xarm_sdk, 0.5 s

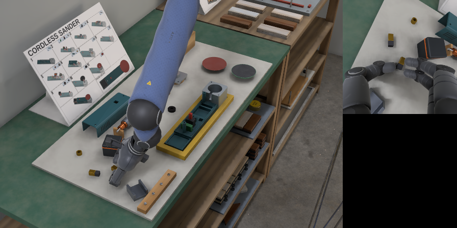R 824 110 29, 46 -26 -85, -10 -97 24, 18, tips 0 -21 158, 15 20 160, -15 20 160. Base. Camera 438 1167 1158, 15 -76 -63, -98 -19 0
arm.set_servo_cartesian([823.7, 110.1, 28.8, 164.2, -28.1, 1.7])
arm.set_gripper_position(102)
arm.move_thumb(0.0, -21.1, 158.3)
arm.move_index(15.2, 19.5, 159.6)
arm.move_middle(-15.2, 19.9, 159.7)
base.move(0.0, 0.0, 0.0)

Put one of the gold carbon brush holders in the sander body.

arm.set_servo_cartesian([829.3, 106.8, 22.3, 164.3, -28.1, 1.7])
arm.set_gripper_position(104)
arm.move_thumb(0.0, -21.4, 158.5)
arm.move_index(15.2, 19.6, 159.5)
arm.move_middle(-15.2, 20.1, 159.5)
